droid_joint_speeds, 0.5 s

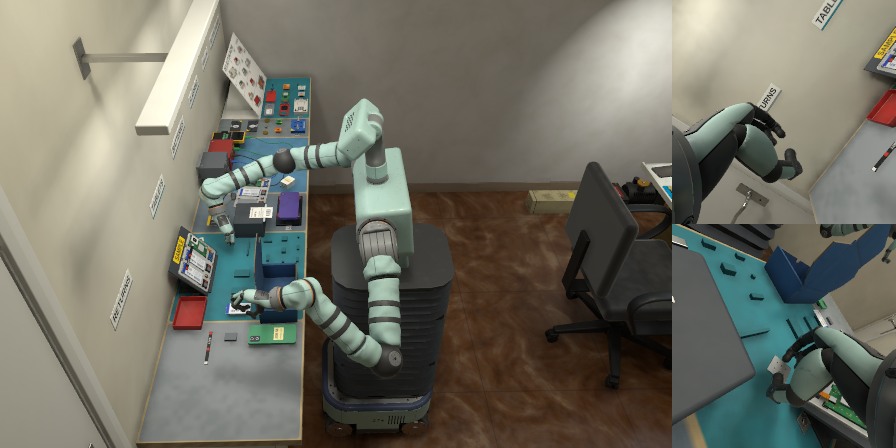R joints 72 34 -60 50 140 -98 -63, 555 -126 33, 0 0 -100, -43 90 0, 11, tips 14 23 91, 15 54 92, 6 38 53. L joints -2 57 37 136 76 -75 34, 430 403 270, 56 5 -83, -82 17 -54, 12, tips 15 -22 90, 14 -56 92, 6 -37 62. Torso joints 244. Base. Camera 190 1380 1450, -1 -75 -66, -100 2 0

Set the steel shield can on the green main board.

[0.11, 0.30, 0.08, 0.29, 0.13, -0.03, 0.41, 1.00, 0.000, 0.000, 0.000, 0.000, 0.000, 0.000, 0.000, 0.000, 0.000, 0.00, 0.00, 0.00, 0.00, 0.00, 0.00, 0.00, 0.86, 0.000, 0.000, 0.000, 0.000, 0.000, 0.000, 0.000, 0.000, 0.000, 0.000, 0.000, 0.000, 0.000]
